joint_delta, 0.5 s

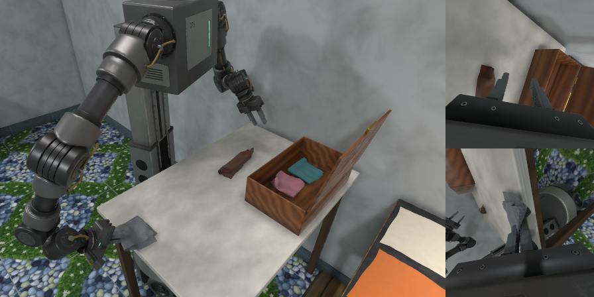R joints -5 64 -113 59 66 43 -37, 69 -482 26, 32 75 -58, -23 -53 -82, 5. L joints -1 27 -40 139 -31 -103 -28, 344 188 181, 53 10 -84, 83 -27 49, 45. Torso joints 916. Base. Camera 563 -957 822, -27 78 -57, 94 35 4

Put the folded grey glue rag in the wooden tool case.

R604569407653418446398497 L500500500500499500501500 B500500500
